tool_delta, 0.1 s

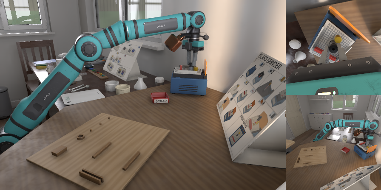R 265 251 1131, 0 100 0, 61 0 -80, 26. Base. Camera 414, 0 36 93, 100 0 0

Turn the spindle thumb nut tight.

R499500500500500521474 B500500500
